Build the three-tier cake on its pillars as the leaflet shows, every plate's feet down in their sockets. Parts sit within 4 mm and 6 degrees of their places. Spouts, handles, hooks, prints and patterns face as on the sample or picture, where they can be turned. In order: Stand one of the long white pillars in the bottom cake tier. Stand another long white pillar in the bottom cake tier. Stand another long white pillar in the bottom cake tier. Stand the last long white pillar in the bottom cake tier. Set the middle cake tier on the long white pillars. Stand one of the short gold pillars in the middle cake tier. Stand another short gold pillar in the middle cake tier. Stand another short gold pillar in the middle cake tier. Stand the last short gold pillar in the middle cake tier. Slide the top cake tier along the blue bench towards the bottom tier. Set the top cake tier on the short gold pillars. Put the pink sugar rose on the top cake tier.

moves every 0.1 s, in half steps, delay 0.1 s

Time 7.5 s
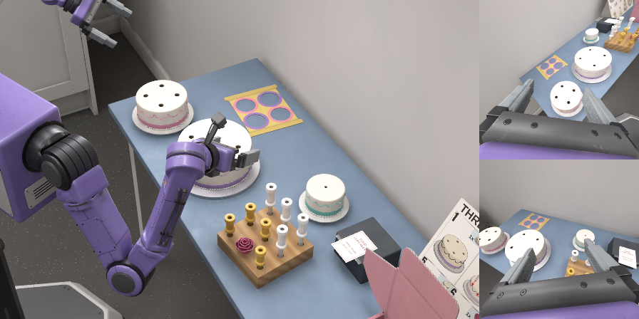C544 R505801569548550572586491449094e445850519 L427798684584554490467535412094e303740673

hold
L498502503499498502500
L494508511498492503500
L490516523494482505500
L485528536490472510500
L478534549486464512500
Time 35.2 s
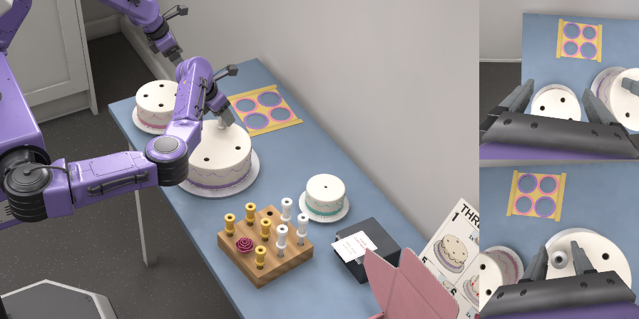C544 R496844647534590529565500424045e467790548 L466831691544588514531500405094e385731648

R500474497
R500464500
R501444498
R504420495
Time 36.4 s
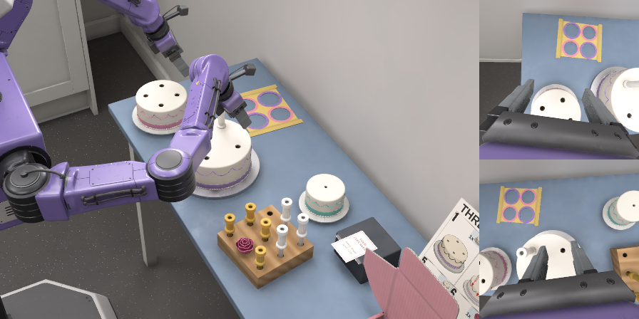C544 R508828623535590527560500420045e471782529 L466831691544588514531500405094e385731648

R567516365499510502500
R567516365499510502500
R567516365499510502500
R566516367500508500500
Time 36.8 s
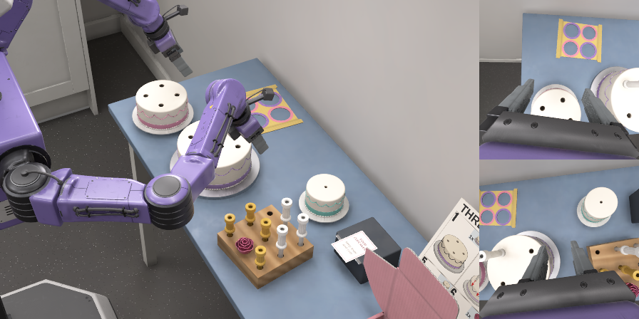C544 R519830602536590525556501417045e471784512 L466830691544588514531500405094e385731648

R566514367500508500500
R566514367499510502500
R564514373499510502500
R558512383497508500500
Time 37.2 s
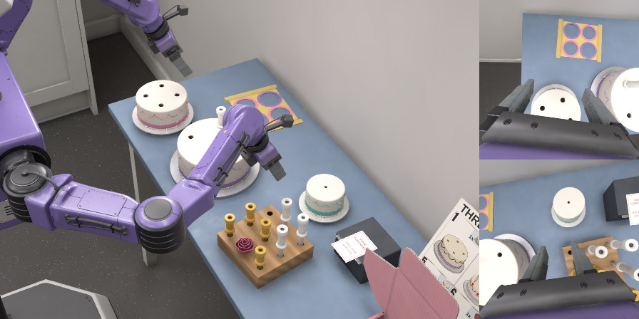C544 R529832581536590523552501415045e467786497 L466830691544588514531500405094e385731648

R547510405498506499500
R532506431498504499500
R520504457500504500500e492512481
Re496508492
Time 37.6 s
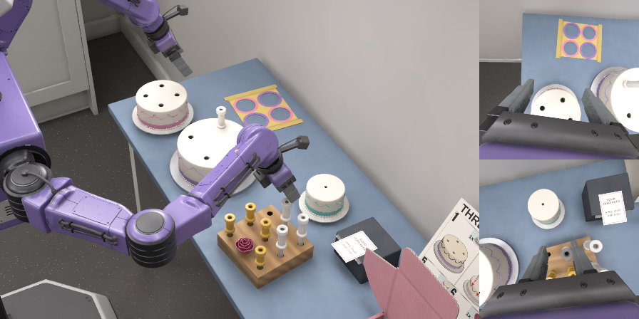C544 R536834566537590521549500413045e464786489 L466830691544588514531500405094e385731648

hold
R501500498
hold
hold
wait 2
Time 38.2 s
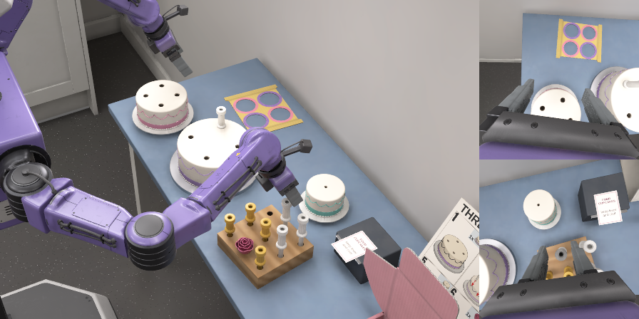C544 R537834564537590521548500412045e463787488 L466830691544588514531500405094e385731648

R500512500
R500528500
R500546500
R500556500
R499554502
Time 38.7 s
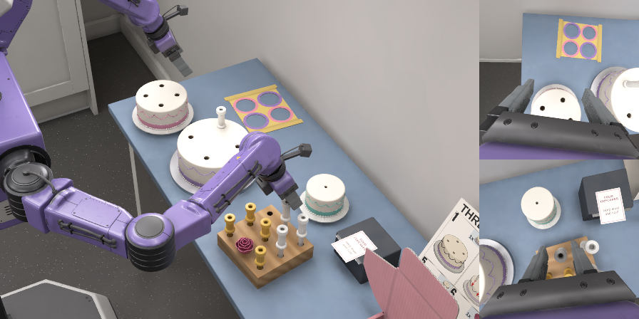C544 R537838565537590521548500412045e463788488 L466830691544588514531500405094e385731648

R499544502
hold
R498512499
hold
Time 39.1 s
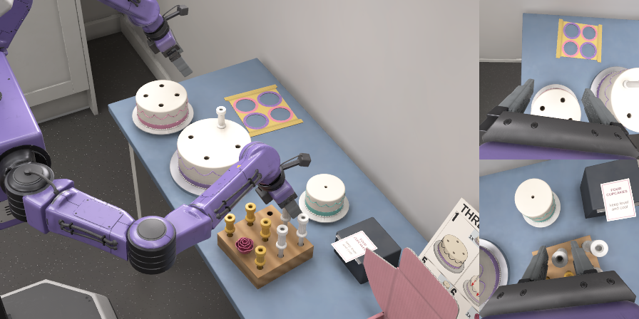C544 R537845565537591521548500412045e464790489 L466830691544588514531500405094e385731648

R500500500500500500460
R500500500500500500460
R500500500500500500469
hold
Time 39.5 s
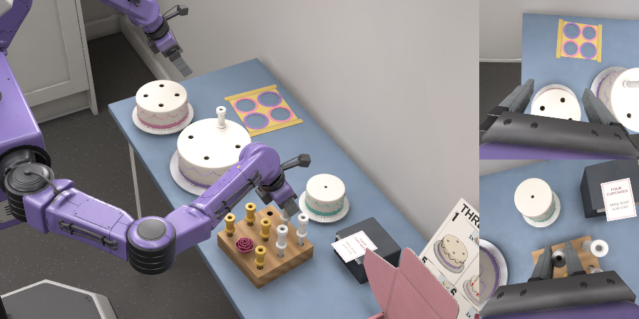C544 R537845565537590521548500412025e463791489 L466830691544588514531500405094e385731648

R500498500
R500486500
R500466500
R500432500
R498402503
R484384518
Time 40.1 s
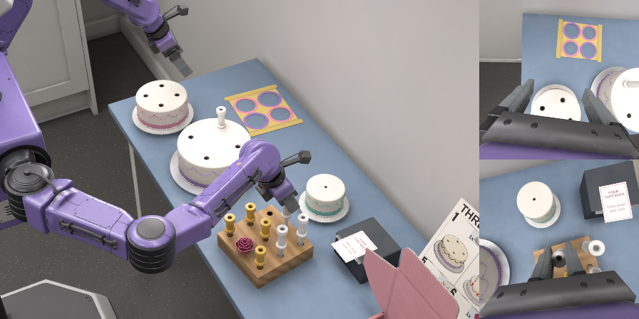C544 R537841565537590521548500412025e463789488 L466831691544588514531500405094e385731648

R467384537
R444410563
R426440584500498500500e513478532
R412468599e517490540
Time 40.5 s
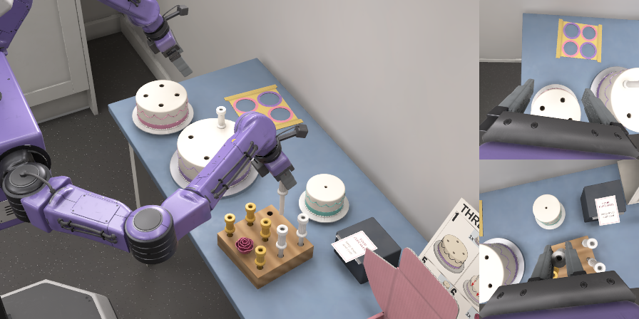C544 R534824569537590521548501412025e464783490 L466830691544588515531500405094e385731648

R406482607500496500500
R404488610
R404490610
R402490609500498500500
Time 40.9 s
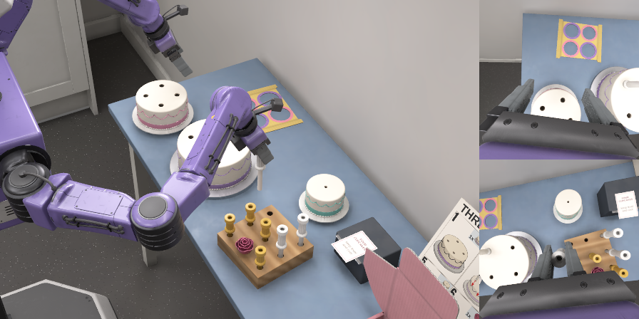C544 R520819585537590521549500413025e467781497 L466830691544588515531500405094e385731648

R402492609
R402492609500498500500
R405490609500498500500
R405490609
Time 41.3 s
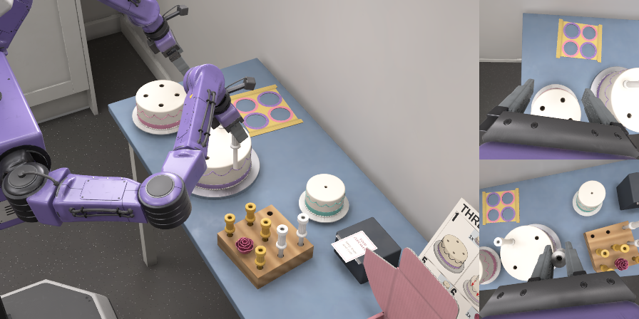C544 R504818603537590521550500413025e470778509 L466830691544588515531500405094e385731648

R403490608500498500500
R403492608
R405492606502496501500e490492606
R416496594
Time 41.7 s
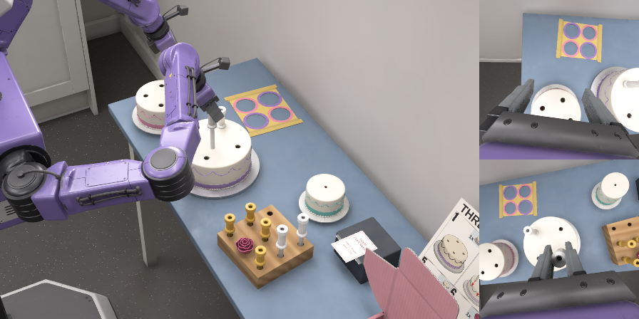C544 R489817620537590521551500414025e470774525 L466831691544588515531500405094e385731648

R430504580
R452512554
R471520531
R488518513
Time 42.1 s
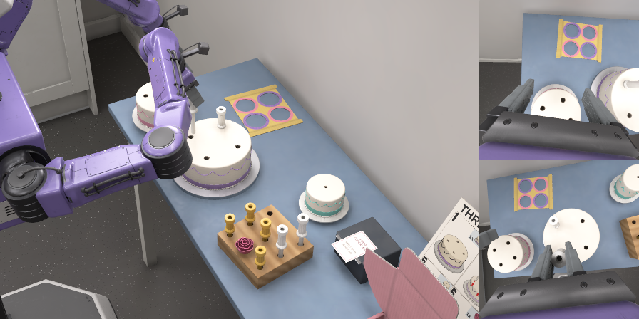C544 R477817634536591522552500415025e468774538 L466831691544588514531500405094e385731647

hold
hold
hold
hold
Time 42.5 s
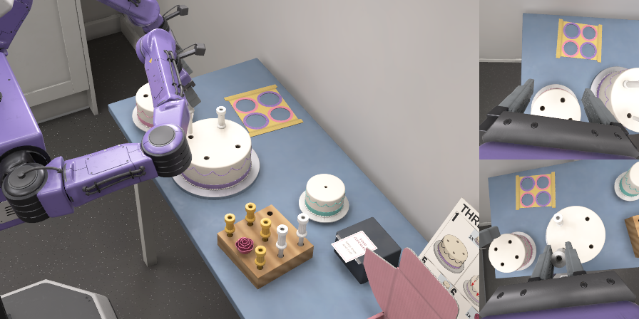C544 R476819635536591523552501415025e468775540 L466830691544588514531500405094e385731648

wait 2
R501510498
R501520498
R501532498
R501536498
R501546498
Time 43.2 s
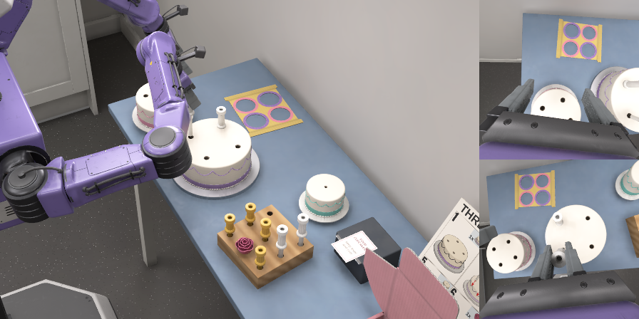C544 R476821635536591523552501415025e468776540 L466830691544588514531500405094e385731648

R501556498
R501568498
R501576498
R501580498
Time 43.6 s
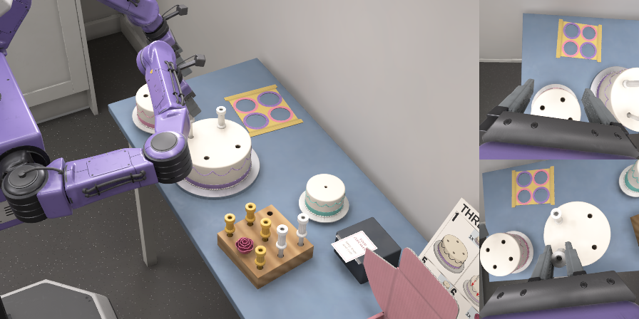C544 R476828635536590523552501415025e469780539 L466830691545588515531500405094e385731648

R500578500
R500570500
R500558500
R501540498
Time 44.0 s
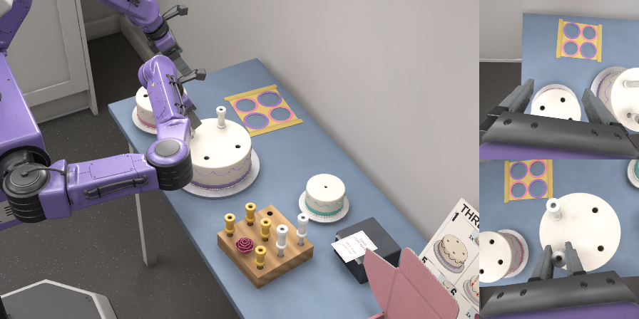C544 R476839635536590523552501415025e469785540 L466830691544588514531500405094e385731648

hold
hold
hold
hold
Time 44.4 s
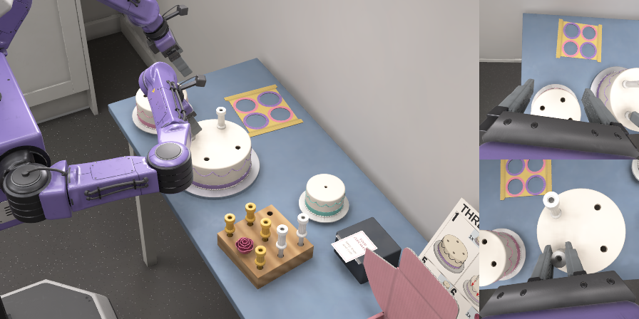C544 R476843635536590523552501415025e469787540 L466830691544588514531500405094e385731648

hold
R502506501500500500521
R502504501
R502498501
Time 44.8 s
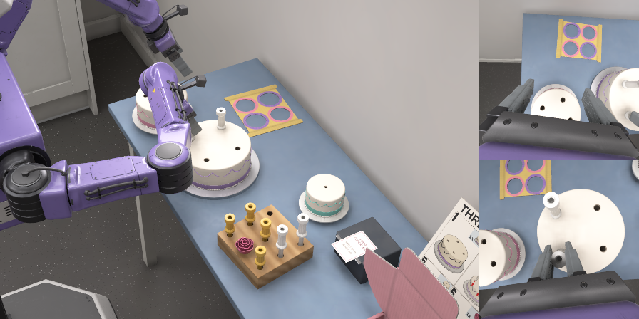C544 R476843635536590523552501415030e469787540 L466830691545588515531500405094e385731648

R500486500
R498472499
R500460500
R501436498
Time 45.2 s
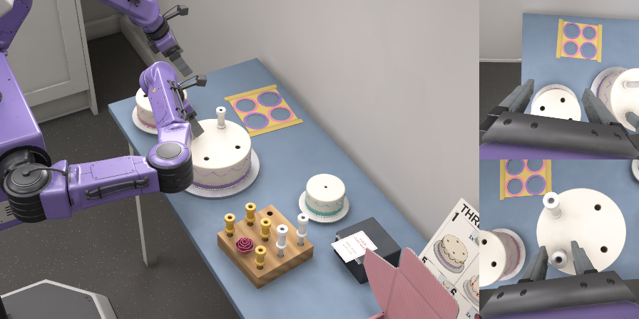C544 R476842635536590523552501415046e469787540 L466830691544588514531500405094e385731648

R508416493
R522418474498502499500
R542434451
R564466423500504500500
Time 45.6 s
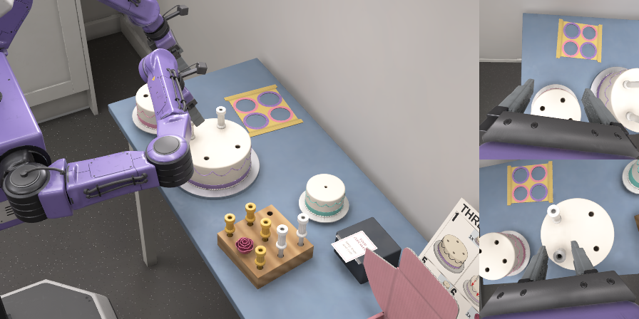C544 R477831634536590523552501415046e469781538 L466831691544588514531500405094e385731648

R580490405500504500500e512506404
R590504395500506500500e510518394
R592510392500506500500
R592510392500506500500
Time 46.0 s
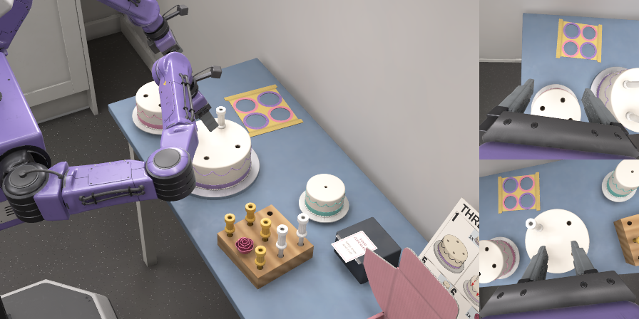C544 R488827621537590522550500414046e471780525 L466830691544588514531500405094e385731648

R592510392498506499500
R593510390498506499500
R593510390498506499500
R593512390500506500500
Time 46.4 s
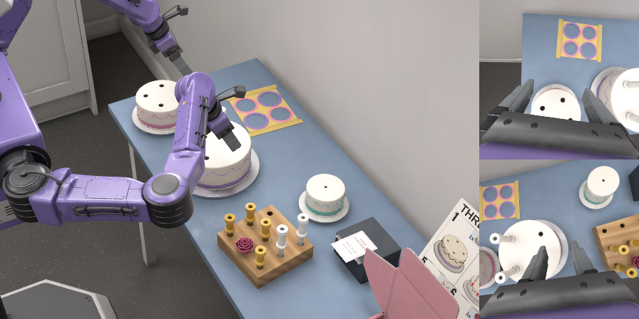C544 R503829604538590521548500412046e470782509 L466830691544588514531500405094e385731648

R593510390500506500500
R593512390500506500500
R593510390500506497500
R593512390500506497500
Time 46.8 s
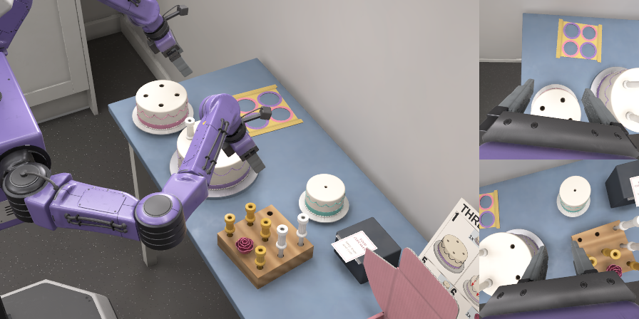C544 R518830586538590520545500411046e467784497 L466830691544588514531500405094e385731648

R592510389500506497500
R593510390500506500500e482516461
R591510393500506500500
R582508402
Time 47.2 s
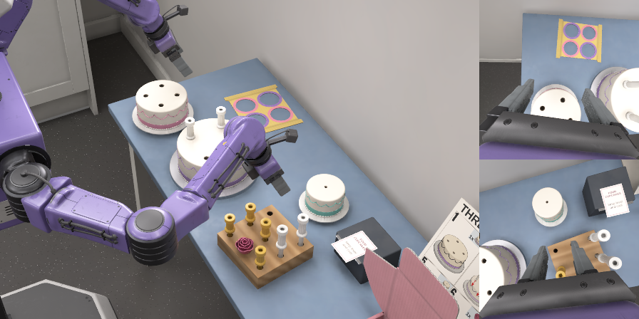C544 R532832569540590518542500409046e464785489 L466830691544588514531500405094e385731648

R571508416500504497500
R553504437500504497500
R535504457
R519502474
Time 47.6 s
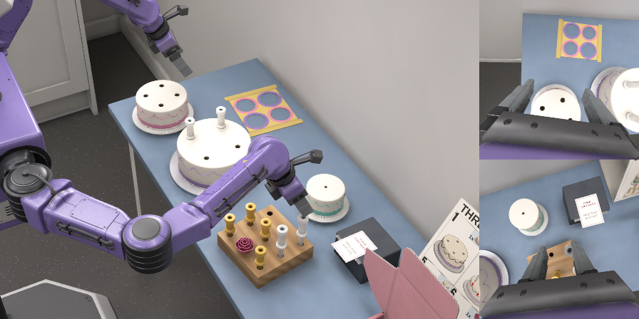C544 R544833555540590518540500408046e462787486 L466830691544588514531500405094e385731648

hold
hold
hold
hold
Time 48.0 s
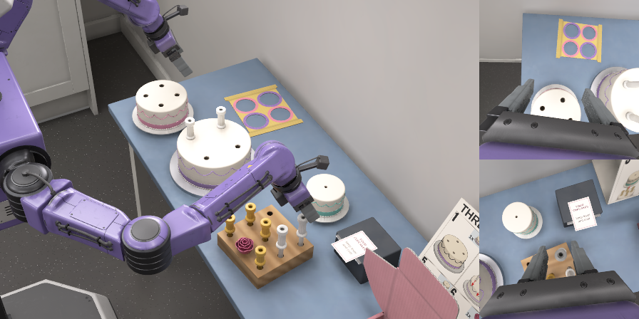C544 R547834551541590517539500408046e462787486 L466830691544588514531500405094e385731648

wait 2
R500512500
R500526500
R500546500
R501556498
R500554500
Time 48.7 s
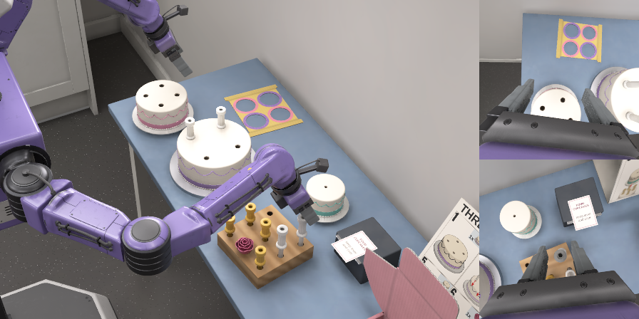C544 R547837551541590517539500408046e462788486 L466830691544588514531500405094e385731648

R500542500
R500524500
R500512500
hold
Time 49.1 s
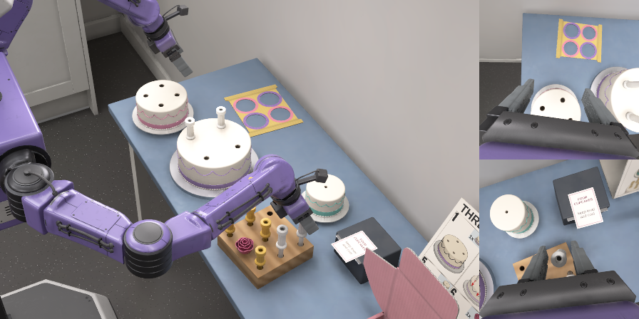C544 R547844551541590517539500408046e462790486 L466830691544588514531500405094e385731648

R500502500500500500460
R500500500500500500460
R500500500500500500471
hold
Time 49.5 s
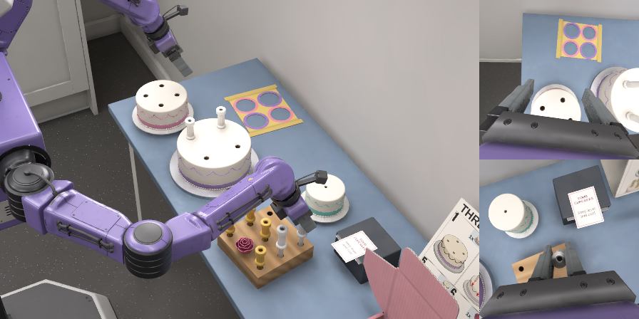C544 R547845551541590517539500408025e462790486 L466830691544588514531500405094e385731648

R500496500
R500484500
R500466500
R499432502
R495406506
